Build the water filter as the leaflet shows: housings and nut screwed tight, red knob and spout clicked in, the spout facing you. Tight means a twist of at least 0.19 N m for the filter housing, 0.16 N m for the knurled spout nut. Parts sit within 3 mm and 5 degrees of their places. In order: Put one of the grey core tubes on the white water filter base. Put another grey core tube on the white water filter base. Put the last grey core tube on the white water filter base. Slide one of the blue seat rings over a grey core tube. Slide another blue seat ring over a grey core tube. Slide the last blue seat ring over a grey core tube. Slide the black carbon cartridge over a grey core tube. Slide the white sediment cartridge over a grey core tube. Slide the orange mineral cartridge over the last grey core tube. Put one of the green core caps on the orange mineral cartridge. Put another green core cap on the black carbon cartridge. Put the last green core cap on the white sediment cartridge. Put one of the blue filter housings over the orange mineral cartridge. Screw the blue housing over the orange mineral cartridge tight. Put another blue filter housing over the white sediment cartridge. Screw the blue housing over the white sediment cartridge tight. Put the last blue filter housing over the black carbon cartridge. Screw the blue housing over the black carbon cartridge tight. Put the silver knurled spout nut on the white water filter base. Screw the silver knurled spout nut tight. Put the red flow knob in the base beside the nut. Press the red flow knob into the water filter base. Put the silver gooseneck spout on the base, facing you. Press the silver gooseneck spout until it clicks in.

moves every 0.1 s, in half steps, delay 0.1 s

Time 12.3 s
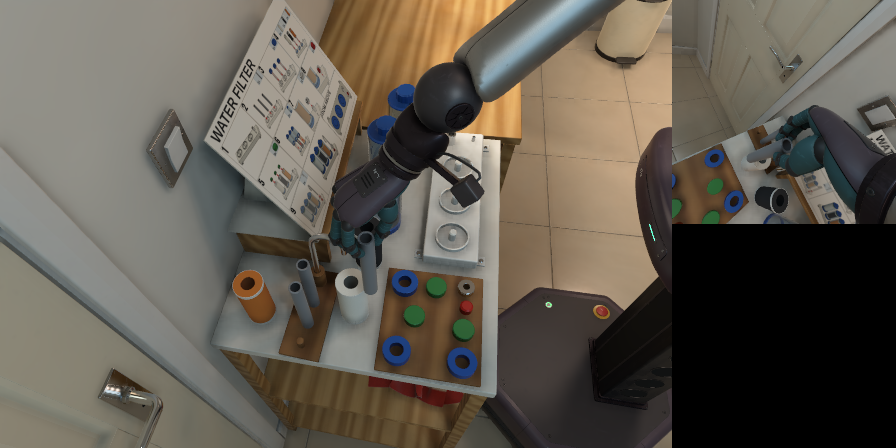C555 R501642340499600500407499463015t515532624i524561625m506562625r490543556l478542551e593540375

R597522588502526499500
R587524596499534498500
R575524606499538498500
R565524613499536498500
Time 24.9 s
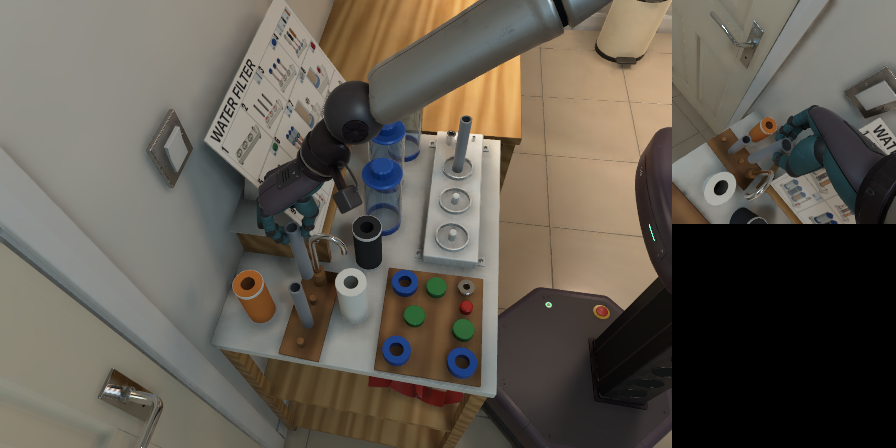C555 R470647351500600500401500485015t515532624i523562625m506562625r490540558l479540552e573553364

R537386549500512500500r499501499l500501499
R555410570500524500500
R566436585500536500500
R576464597500542500500t503523492r500502499l500501500
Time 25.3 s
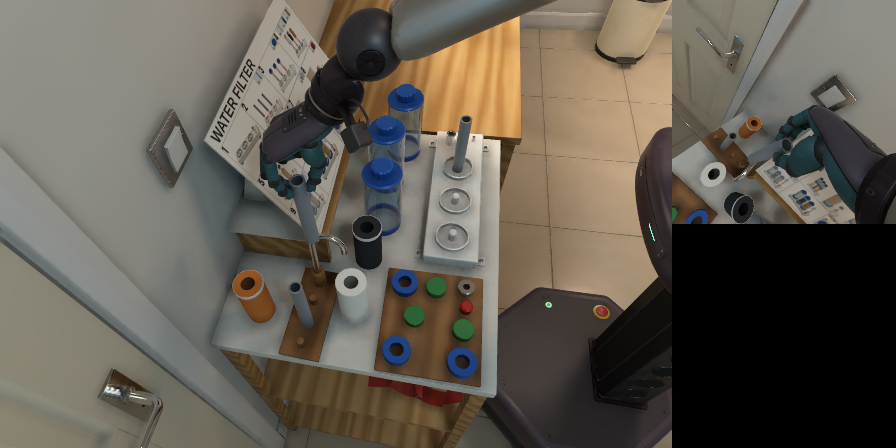C555 R477629360500600500400500494015t515532624i523562625m506562625r490541557l478541551e584544365

R582484601499544498500t503525491i498487496m499488495
R587498602499542498500t503526490i498486495m499487494
R592502598500542500500t504529488i498484494m500486493
R598504592502538499500t504531487i497482493m500485493
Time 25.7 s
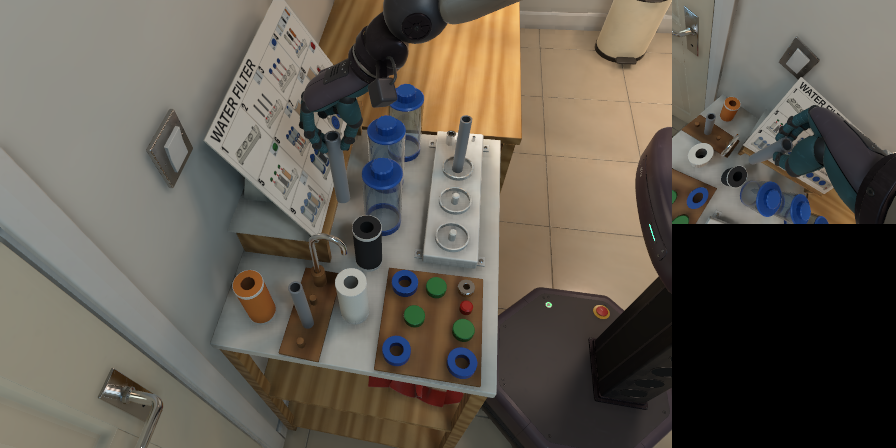C555 R490626377500600499402500520015t515532624i524562626m505562625r490543556l478542551e596538363

R604504584502532499500i497483493
R612504577502524499500t504531486
R615504567500514500500
R621504559500510500500
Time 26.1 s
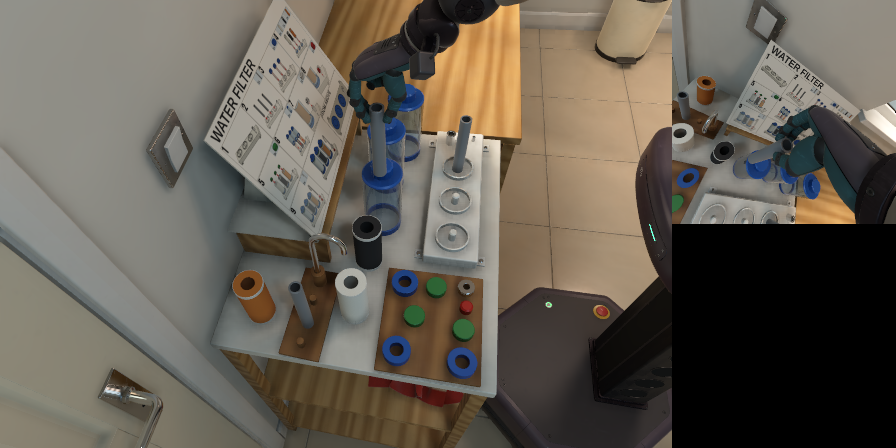C555 R508627391500600500407500537014t515532624i524561625m505561625r490543556l478542551e608534362

R623506552499508498500
R625516545499508498500
R623528539499508498500
R613550536502506499500
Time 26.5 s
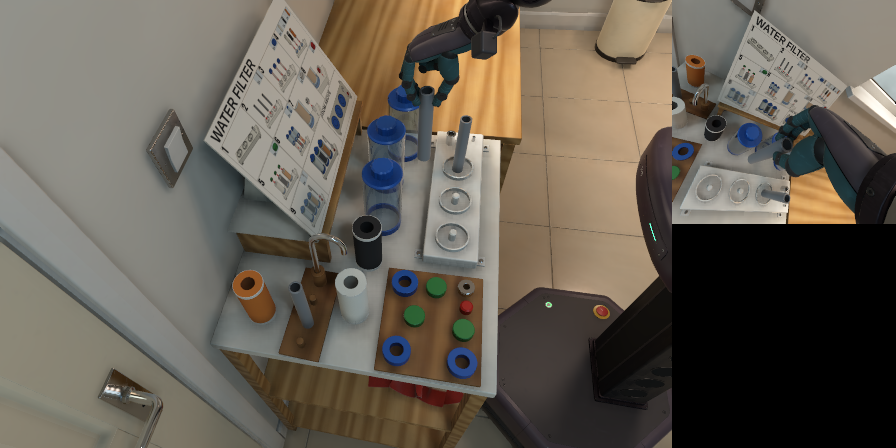C555 R528629399500600500409500542014t515533624i524562625m505562625r490543556l478542551e623531364

R599570530502506499500
R568580522
R542578513
R526574508
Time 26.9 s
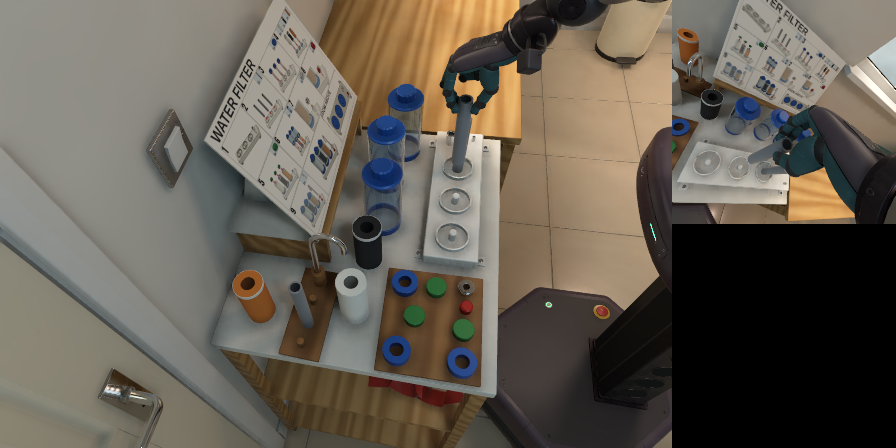C555 R544640404500600500410500545014t515533624i524562625m505562625r490543556l478542551e629530363

R519568506
R513562506
R508556506
R503552503e477512575
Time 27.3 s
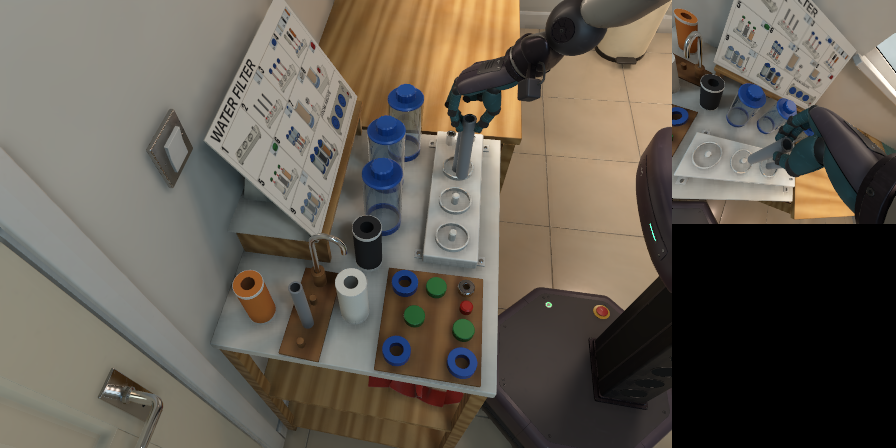C555 R546652405501600501411500545014t515533624i524562625m505562625r490543556l478542551e621531369

R503550501e477516575
R502550499e474520574
R502550499e470522569
R501538497e475518552
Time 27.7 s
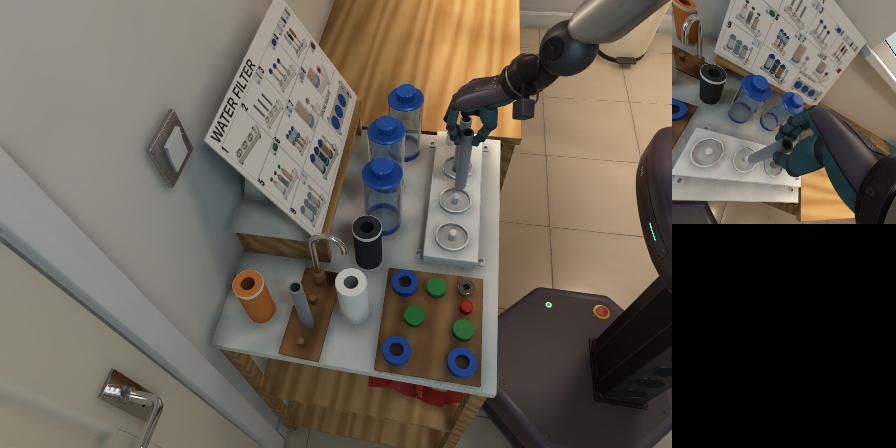C555 R547661405501600500411501545014t515533624i524562625m505562625r490543556l478542551e617533381

R502522499e485512530
Re495504510
hold
hold
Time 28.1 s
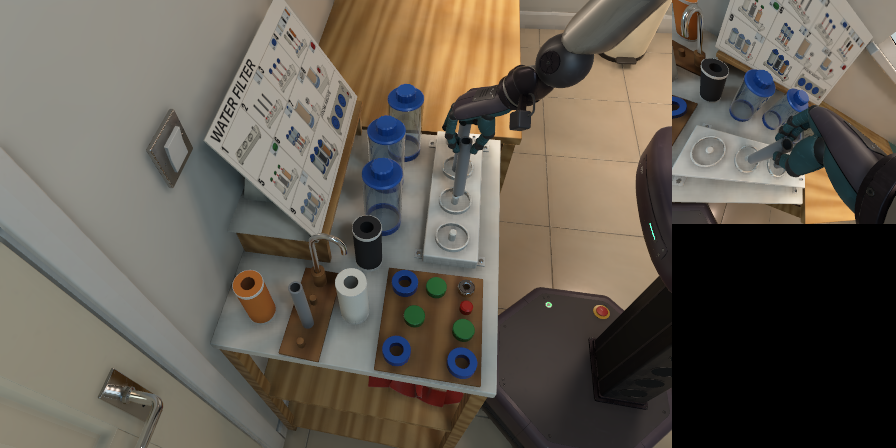C555 R547665405501600500411500545014t515533624i524562625m505562625r490543556l478542551e614536388

hold
hold
hold
Rt503530487i497482493
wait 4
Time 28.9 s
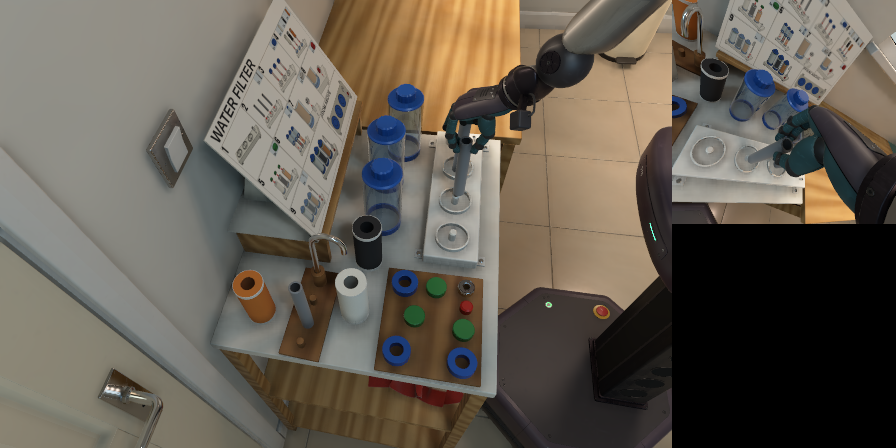C555 R547665405501600500411500545014t515532624i524562625m505562625r490543556l478542551e614536388

R499500498
hold
hold
R502500499
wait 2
R502502499
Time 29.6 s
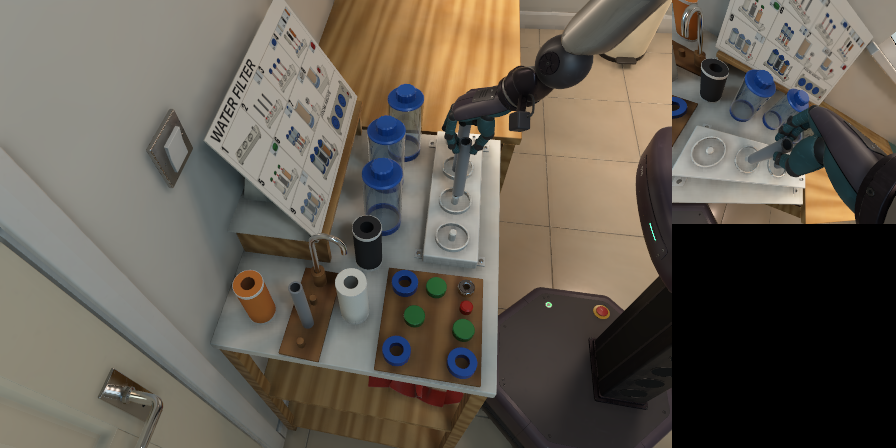C555 R546665405501600500411500545014t515532624i524562625m505562625r490543556l478542551e613536388

R504506499499500504500
R504510499
R503512501497500505500
R502512499
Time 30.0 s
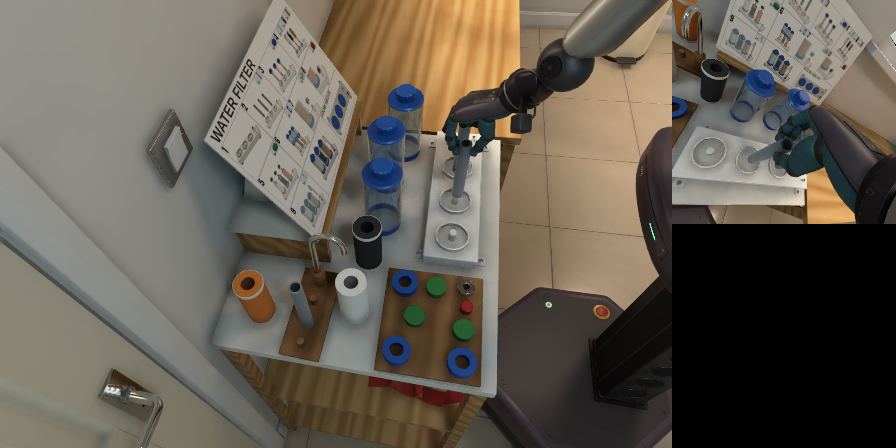C555 R547667405499600500411499545014t515532624i524562625m505562625r490543556l478542551e613537391

R502514499
R502512499
hold
hold
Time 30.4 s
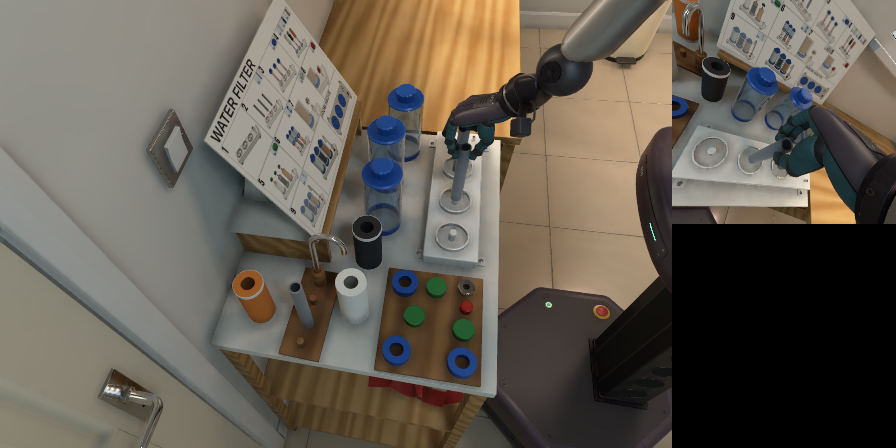C555 R547669405498600499411499545014t515532624i524562625m505562625r490543556l478542551e612538395

R502500499
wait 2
R502516499
R502530499t503523492i497486495m500488495
R503530501t501508498i499495499m500496499
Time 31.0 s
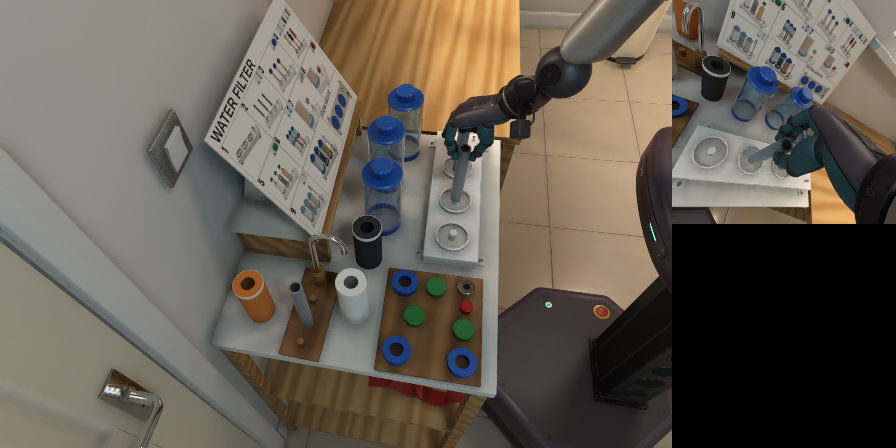C555 R547670405498600499411499545014t515532624i524562625m505562625r490543556l478542551e612539396

R501516502501502502500t500499500i500501500m500501500
Rt500497500i501503500m500503500
Rt500496500i500505500m500505500
Rt500490500i500511500m500511500r500498504l501498503
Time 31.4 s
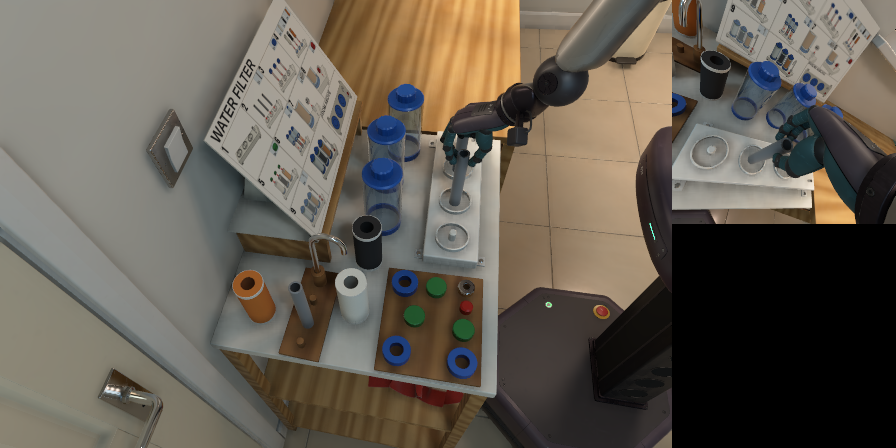C555 R546673405497600500411498545020t515529624i524564626m505564625r490543556l478542551e609542400

Ri499509500m501508500r500499504l500499503
Rt500494500i500505500r500498507l500499504
Rt500499500l500499502
R502496499r500500504l501498504
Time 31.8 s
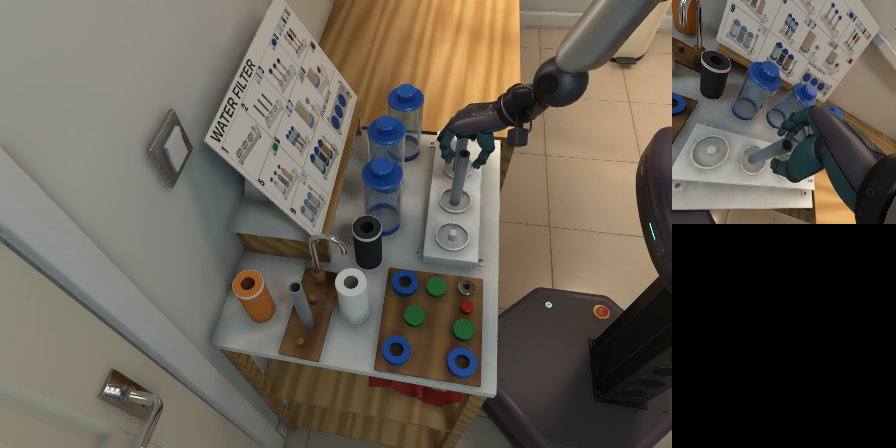C555 R546674405497600500411498545037t515521624i524573626m506573625r490541561l478541555e609542400

R502476499r500500502l501499504
R501452497r500500502
R496420493r500500502l500500502
R484404484502496499500
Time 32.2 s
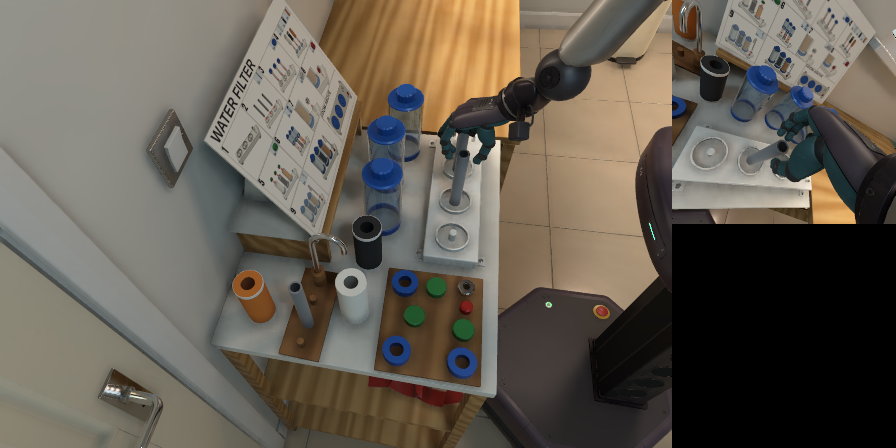C555 R546669405497600500411498545037t515521624i524573626m506573625r490540565l479539559e611540397

R460420467502478499500r500500501
R436452446500456500500
R416486431499442498500
R405500424499438498500t500499500
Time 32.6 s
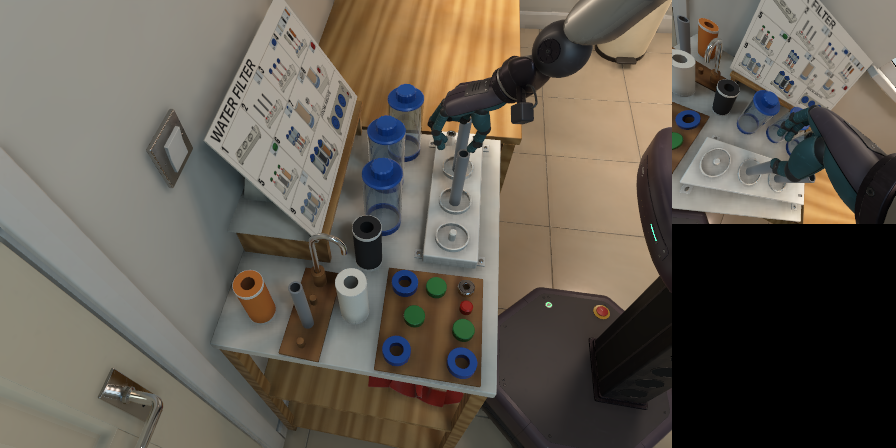C555 R539657398498600500405498531036t515521624i524573626m506573625r490541566l478539560e617533382

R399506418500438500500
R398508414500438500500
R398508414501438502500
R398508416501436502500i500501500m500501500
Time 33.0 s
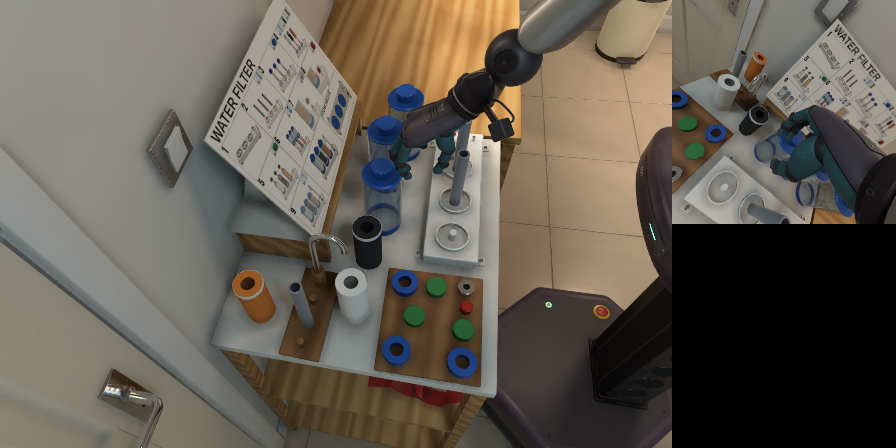C555 R522658385499600500400499495037t515521624i524573626m506573625r490540566l478539560e608538390

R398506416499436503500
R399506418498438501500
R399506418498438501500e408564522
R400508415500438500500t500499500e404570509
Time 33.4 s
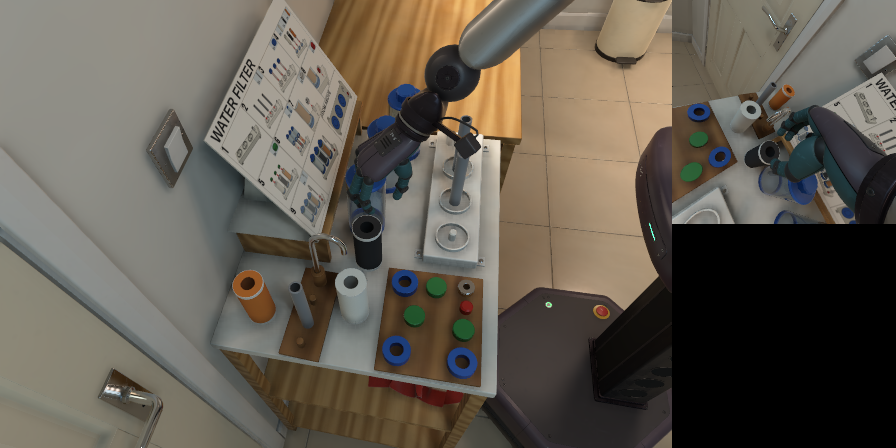C555 R504659370499600499409499458038t515521624i524574626m506574625r490540566l478539560e594547397

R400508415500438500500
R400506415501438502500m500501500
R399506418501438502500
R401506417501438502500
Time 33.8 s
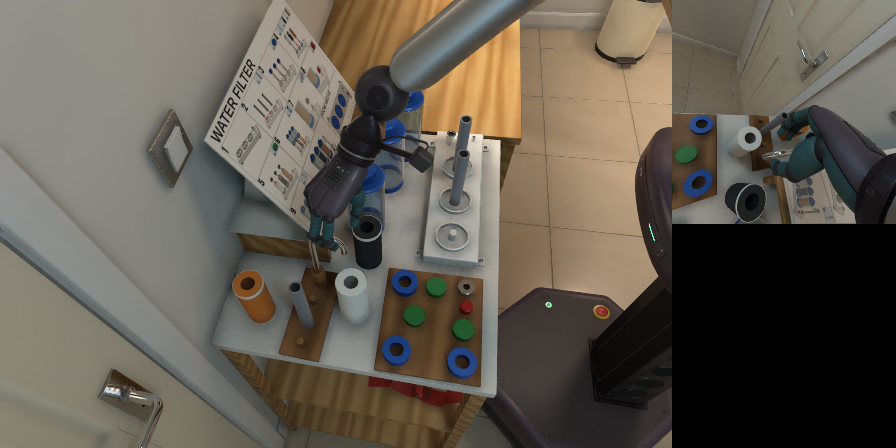C555 R486661355500600500431500428039t515520624i524574626m506574625r490540566l478539560e577559397

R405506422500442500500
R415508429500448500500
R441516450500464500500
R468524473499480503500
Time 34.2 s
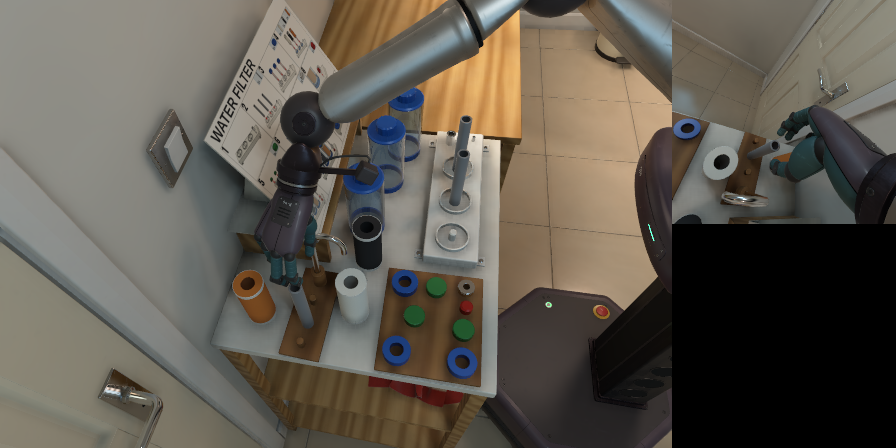C555 R470663342501600500459500409039t515520624i524574626m506574625r490540566l478539560e560577391

R489522491
R498512501499498503500
hold
R501498502500500500500
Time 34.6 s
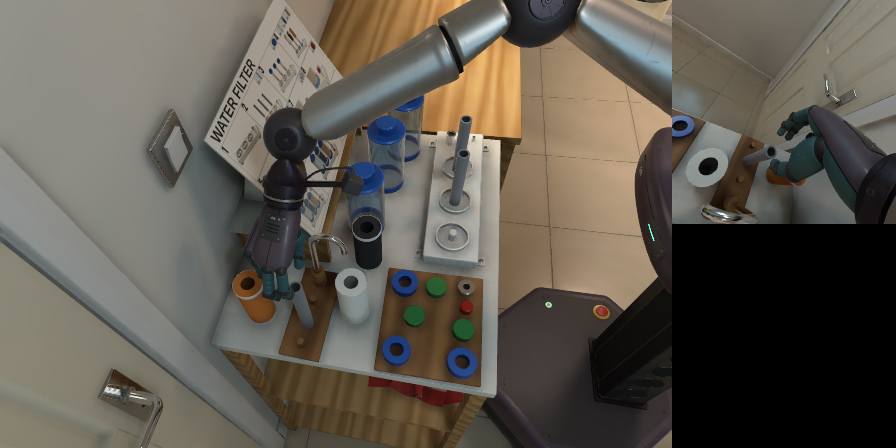C555 R467666340500600499464499407039t515520624i524574626m506575625r490540566l478539560e555585388

hold
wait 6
R503498503
hold
hold
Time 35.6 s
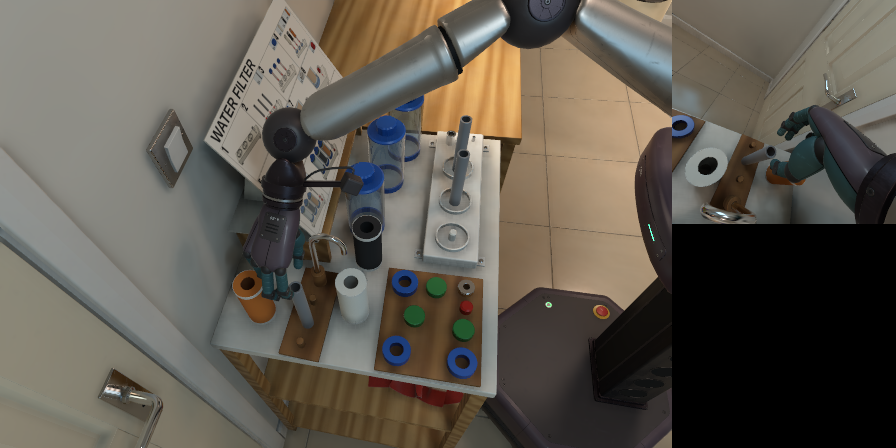C555 R467666340500600500464500407039t515520624i524574626m506575625r490540566l478539560e555585388

R505514503
R505530503t500501500i500499500m500499500
R505548503502500499500m500498500
R503552501m500499500
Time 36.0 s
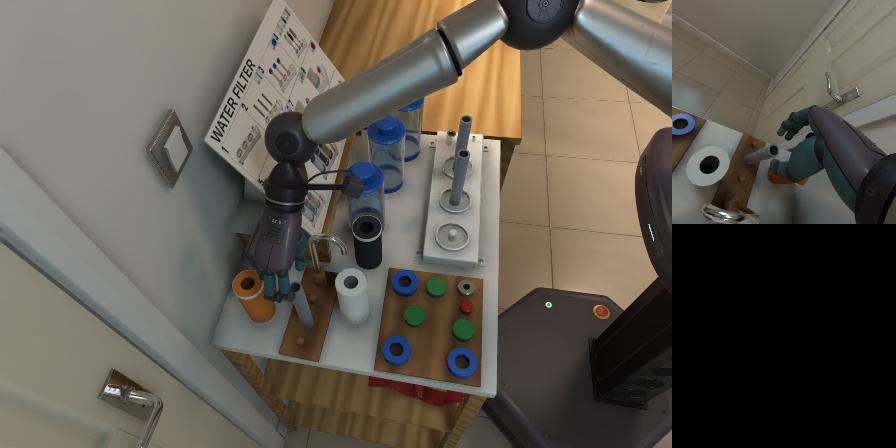C555 R467669340500600500464500407039t515520624i524573626m506574625r490540566l478539560e555586388

R503550501t501507499i499496499m500497499r500500499
R503542501t500505500i500494500m500495500r500499500
R503528501
R503512501501502502500t500503500i500496500m500496500r500500501
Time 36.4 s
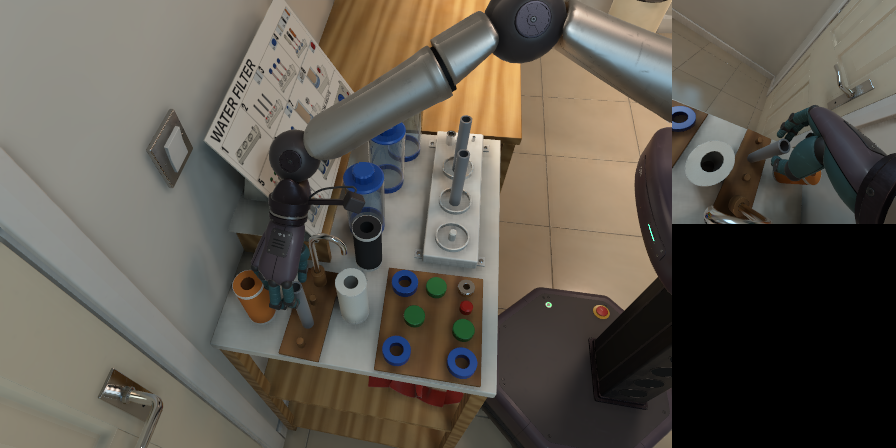C555 R467678340500600500464500407029t515525624i524569625m506570625r490540566l478539560e553591388

Rt500503500i500494500m500495500
R503498501500500500500t500504500m500495500
Rt500503500i500495500m500495500
Rt500504500i500494500m500495500
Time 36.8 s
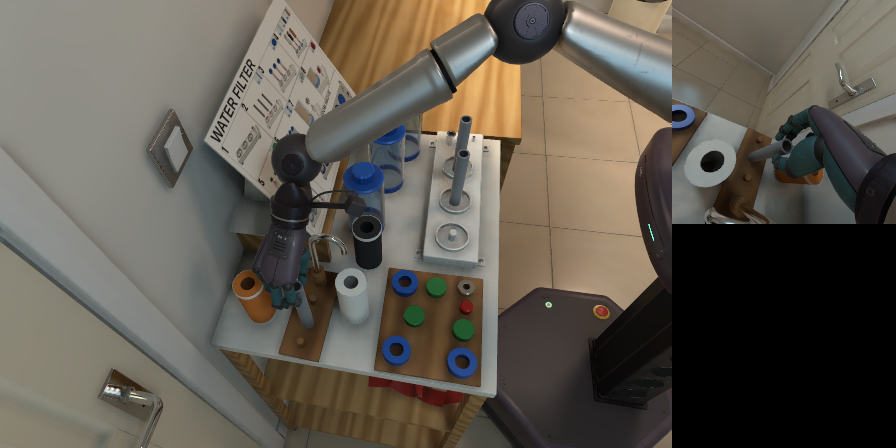C555 R467679340500600501463501407020t515528624i524563626m506564625r490540567l478539560e553591388

Rt500499500i500498500m500495500
Rt501506499i499497499m500497499r500500499
Rt502520493i498492496m500493496r500500497l501500498
Rt503532487i497486494m499488493
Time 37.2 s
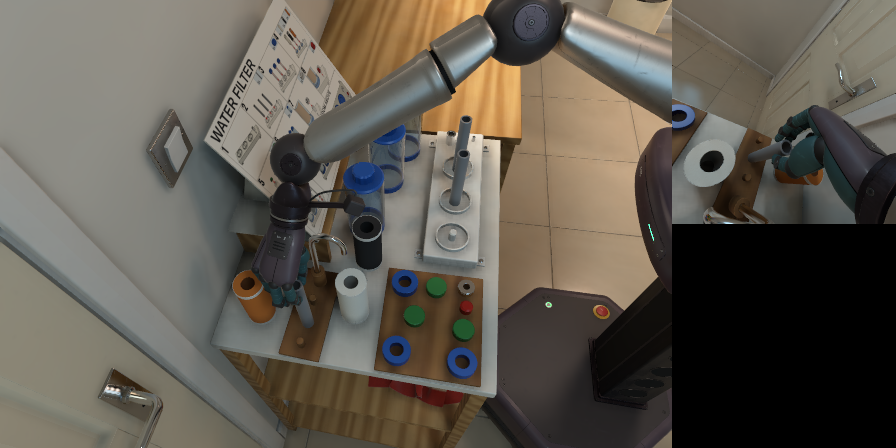C555 R467679340500600500464501407018t515528625i524560626m506561626r490540566l478539560e552592388

Rt504533486i497484494m499486493r500500497l501500497
R504494501i497483494m499485493r500500497l501500497
R504476501r500500497
R503450501r500500497l500500498
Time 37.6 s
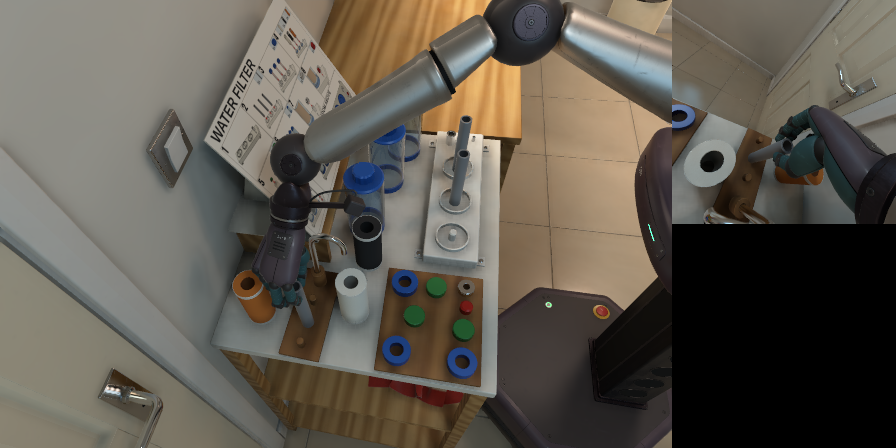C555 R467679340500600500464500407015t515531624i523560625m506562625r490540562l479539556e553592388

R501418502t504531487r500500497l500500498
R503394501
R505380503i497483493r500501497l500501498
R511376503
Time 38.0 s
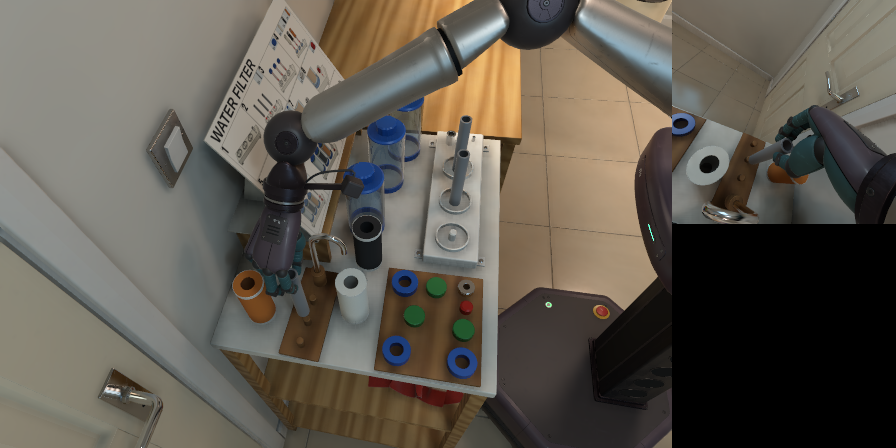C555 R467665340500600500464500407015t515531624i523560626m506562625r490540559l479539554e555586387

R527382506
R549392509500502500500t503530487r499501499l500501499
R578420514500510500500
R603450518500518500500
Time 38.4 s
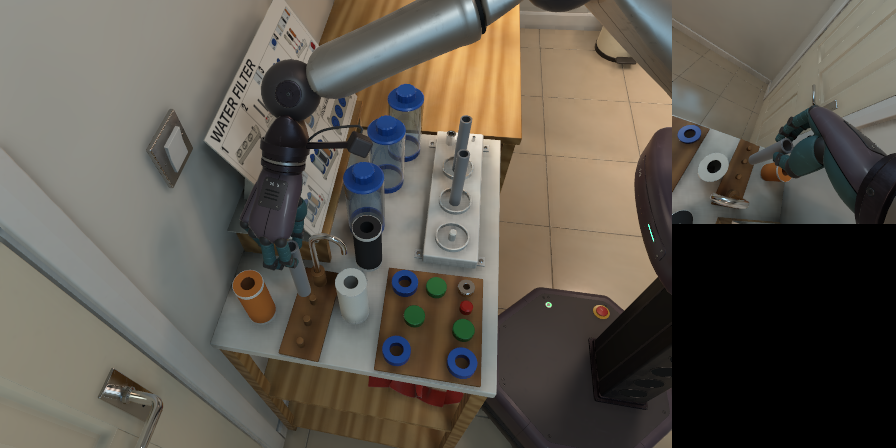C555 R472646341500600501463500407015t515531624i523561625m506562625r490541557l479541552e561573388

R617484522500520500500r500501499l500501499
R622508525500520500500
R619524528499518498500
R618532532499518498500
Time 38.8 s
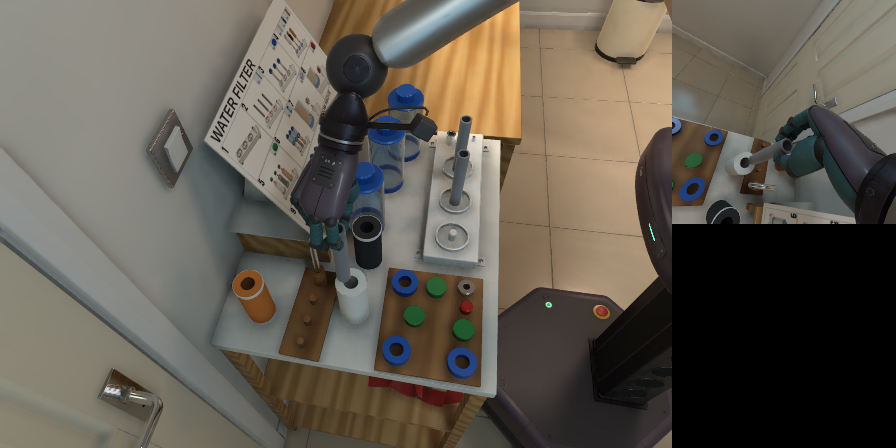C555 R491643345499600501453500412015t514531624i523560625m506562625r490542556l478542551e577557393

R615534542499518498500
R611534549500518500500
R606534560500518500500
R600534568500516500500
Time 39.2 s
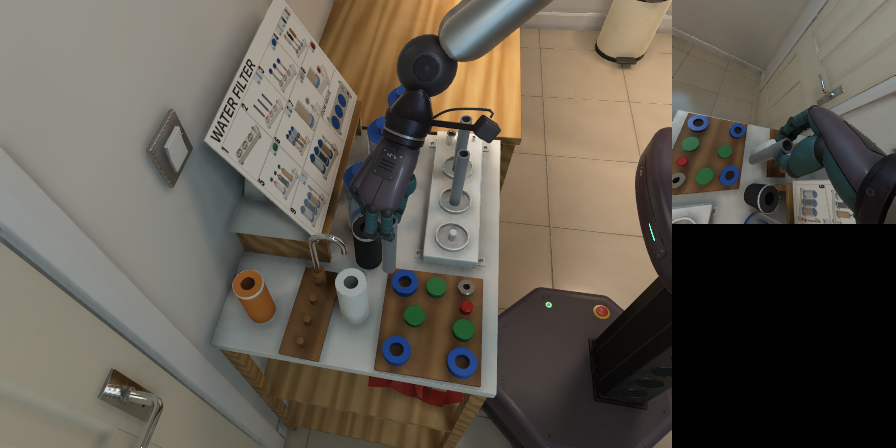C555 R510649352500600501443500418015t514531624i523560625m506562625r490542556l478542551e592549398

R595534576500516500500
R590534582500516500500
R585534585499518498500
R583532586499518498500
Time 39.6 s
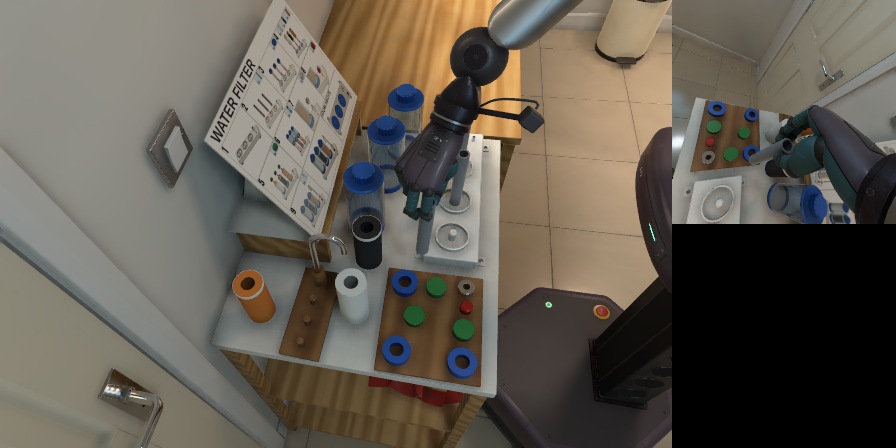C555 R526655365499600501435500424015t514531624i523560625m506562625r490542556l478542551e605546404

R579532585500516500500
R572532577500516500500
R553536558
R533538535
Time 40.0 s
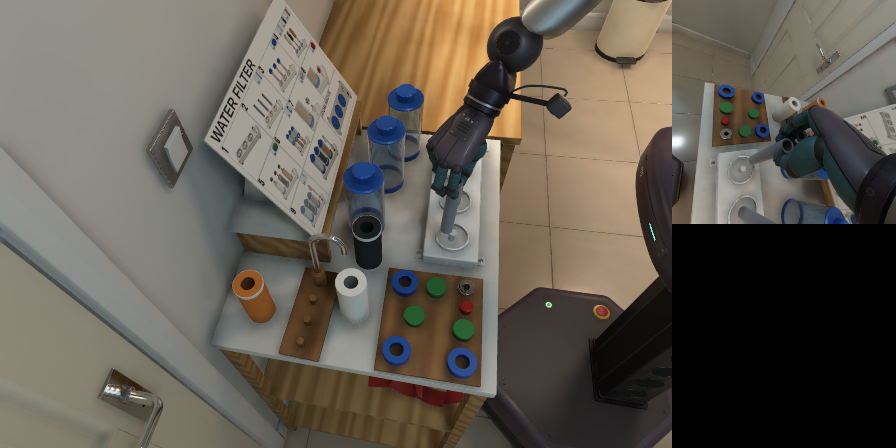C555 R539660379499600500428500431015t514531624i523560625m506562625r490542556l478542551e617546411

R516528516
R506516506
hold
hold
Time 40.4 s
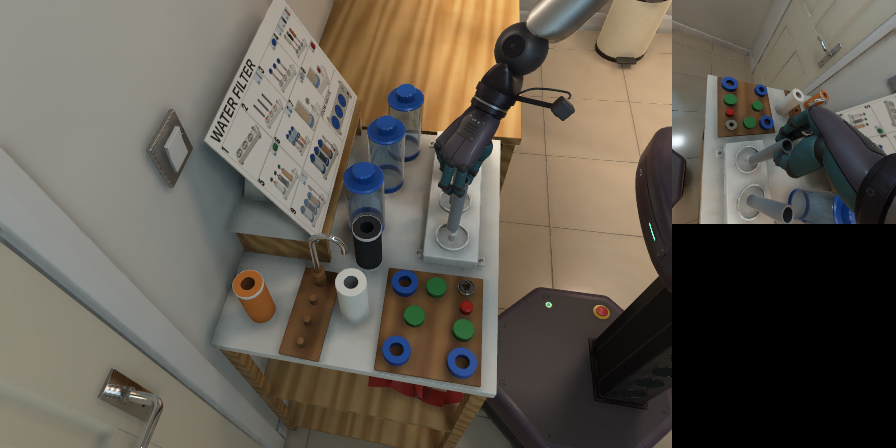C555 R542665382500600500427500431015t514531624i523560625m506562625r490542556l478542551e619549415

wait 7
R503500497
hold
hold
hold
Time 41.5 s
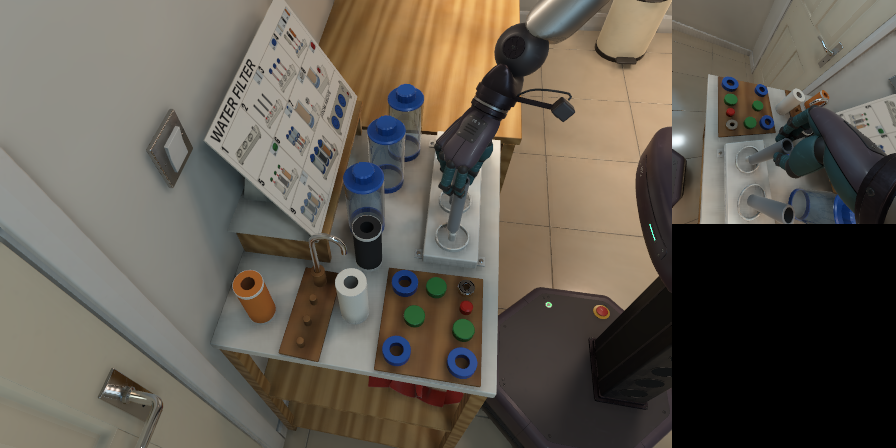C555 R542665382500600500427500431015t514531624i523560625m506562625r490542556l478542551e618549415

hold
R502500499
R501506497496502499500
R501510496494502500500
R501512497
R502512499
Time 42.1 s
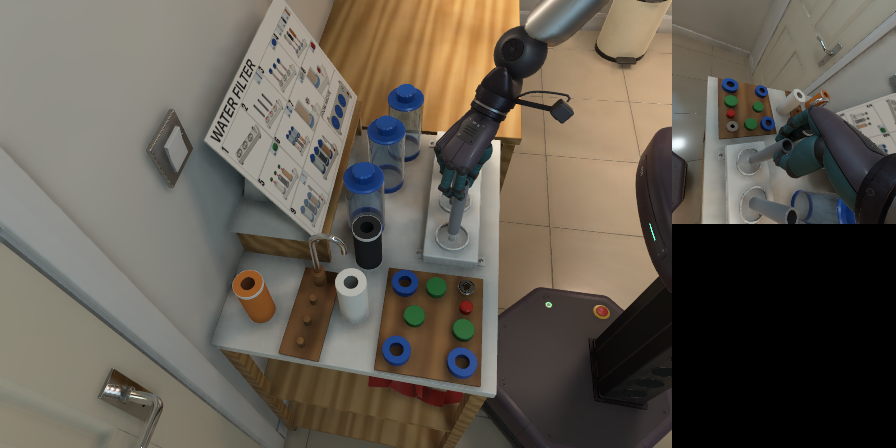C555 R542667381500600498427499432015t514531624i523560625m506562625r490542556l478542551e618550417

R502514499
R502512499
R502508499
hold
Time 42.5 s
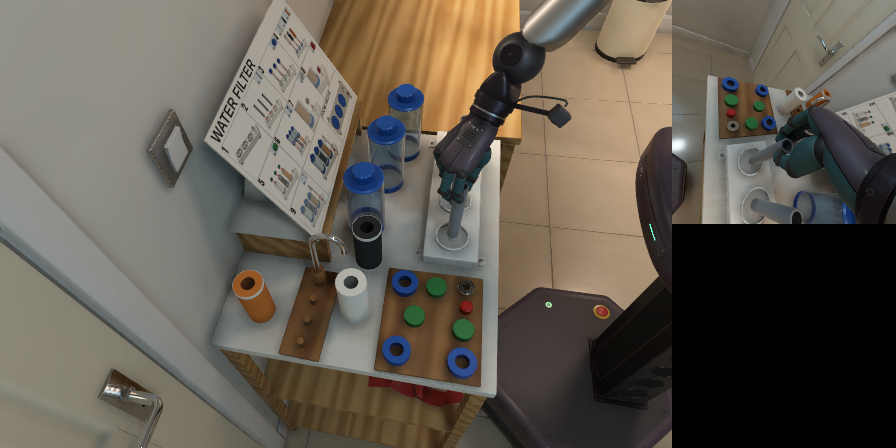C555 R542669381500600497427498432015t514531624i523560625m506562625r490542556l478542551e617552419

hold
hold
R503516497
R501530497t502523492i499487495m500488495r500501500
R502530499t501508498i500495499m500496499
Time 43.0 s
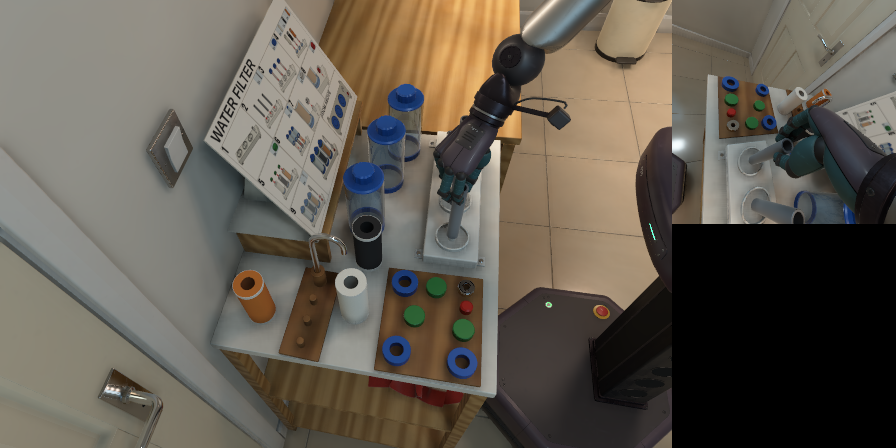C555 R542670381500600497427498432015t514531624i523560625m506562625r490542556l478542551e617553420

R503516501500502500500t500499500i500501500m500501500r500499500
Rt500497500i499504500m500503500r500499500
R504500499t500496500i500505500m500505500
Rt501491500i500512500m500511500r500499504l500498504
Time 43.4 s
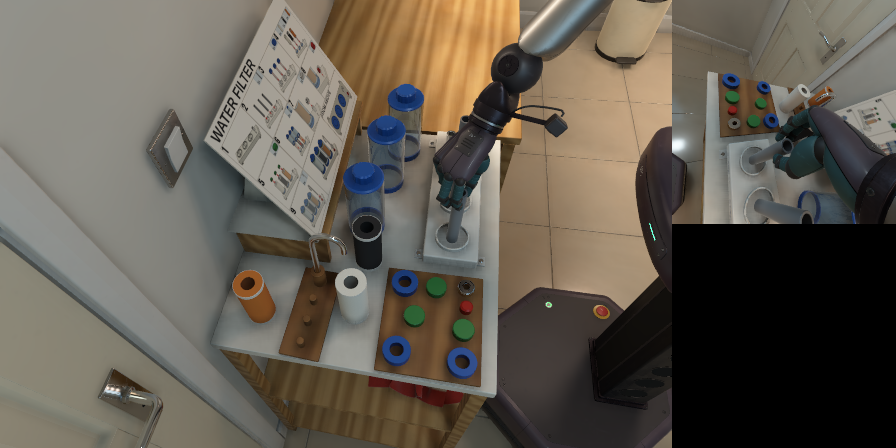C555 R542673381500600497426498433020t514529624i523563626m506564625r490542556l478542551e615556422

Ri500509500m500509500l500499503
Rt501495500m500505500r500499507l501498506
R502496499l501500503
R502484499r500500504l500500503
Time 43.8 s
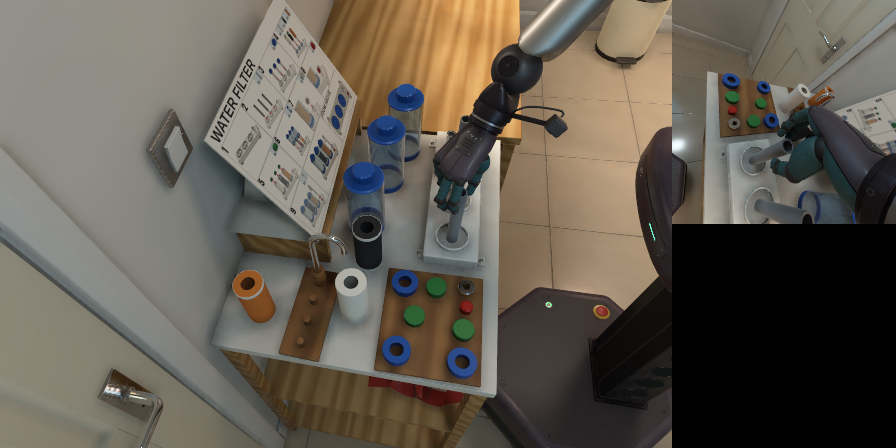C555 R542674381500600497426498433037t515521624i523572626m506573625r490540562l478540556e615556422

R502468499r500500502l500500502
R502452499r500500502l500499503
R502442499
R502444499
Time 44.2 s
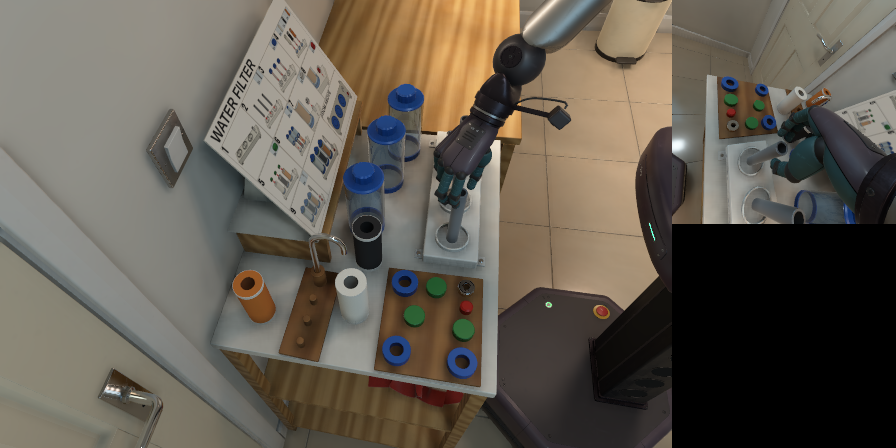C555 R542668381500600497426498433037t515521624i523573626m506573625r490540565l478539559e617553420

R502454499
R502472499
hold
hold
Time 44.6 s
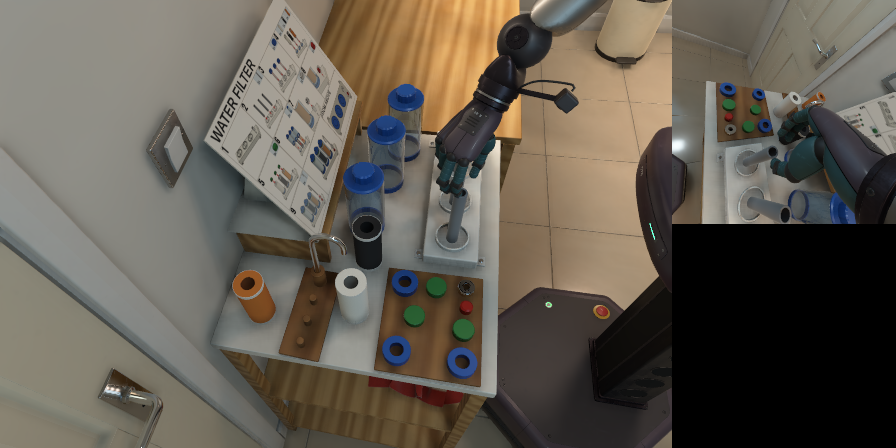C555 R542661381500600498426498433037t515521624i523573626m506573625r490540566l478539560e621548414

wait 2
Rt500497501i500505501m500496498
Rt500487502i498516502m499483487
Rt500476501i495525500m500472467
Rt500472498i493526497m500477458
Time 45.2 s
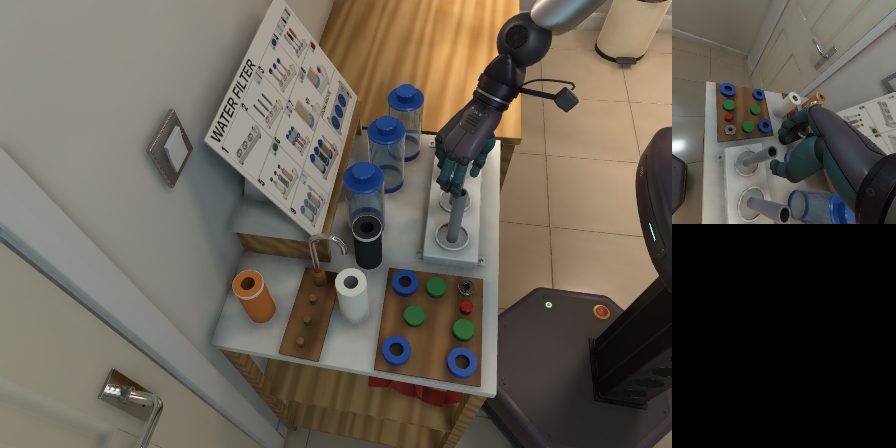C555 R542661381500600497426498433041t515517625i523579627m505567622r490540566l478539560e621548414

Rt501479497i494518496m501488464
hold
Rt500495499m501500492
hold
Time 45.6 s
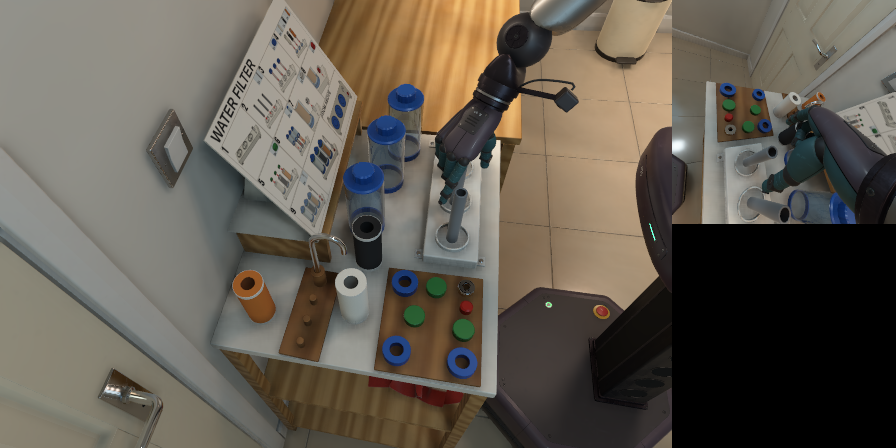C555 R542661381500600497426498433070t515489623i516605624m506543577r490540566l478539560e621548414

hold
R497476499
R493456498500504500500t500501500i499499500
R485452499495522504500
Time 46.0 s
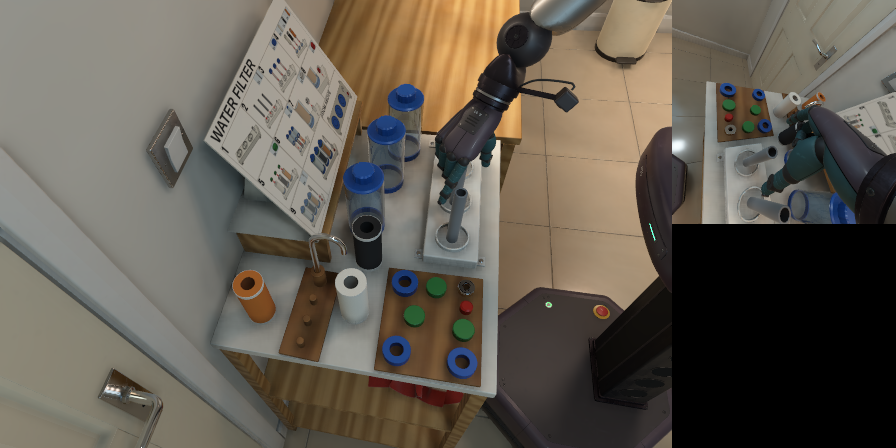C555 R542660381500600497426498433072t515487623i516606624m507544574r490540566l478539560e621547414

R478466499490544508500t500502501i500499501
R480486503484564509500
R482496502481576513500t500502501i500498501
R485504501479582513500
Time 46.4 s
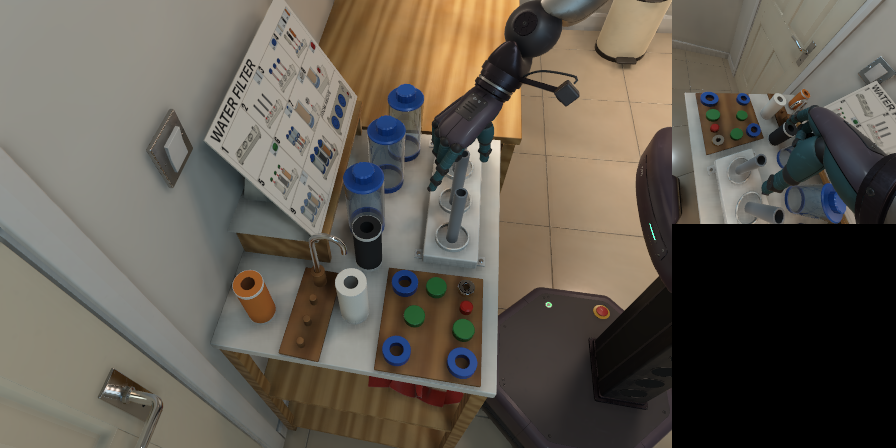C555 R538654381496600493414493449070t515489623i515605624m507544574r490540566l478539560e626544410

R485508501479584513500t500502501i500498501
R484510501481584513500e506564580
R479514501481584513500i500497501e481580589
R477516499481584513500t500501500i500499500e450586584
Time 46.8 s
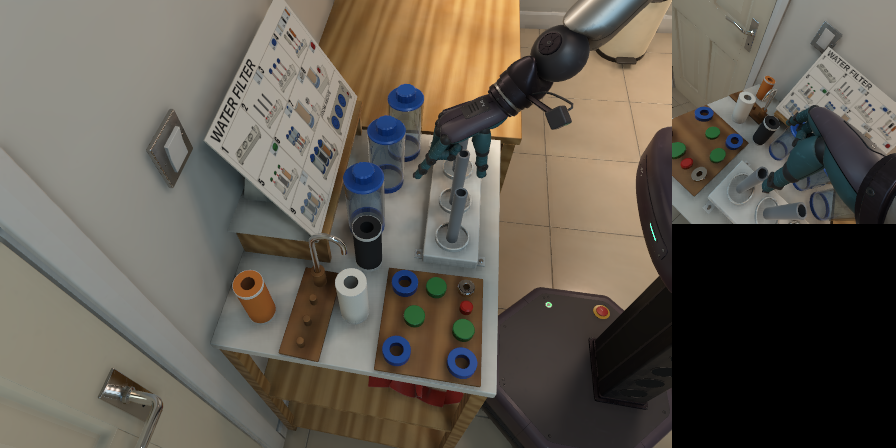C555 R534655381483598486402483497067t515491624i515602625m507544574r490540566l478539560e630550419

R475516500481584513500t500501500e418582563
R474516498482584515500t500506501i500496501m500500499l501500499e389572541
R475516496484584514500t500502500i500501499m499500500l501500500e368564516
R478516490484586514500t500507501i500498500m500500499l500500499e355558495
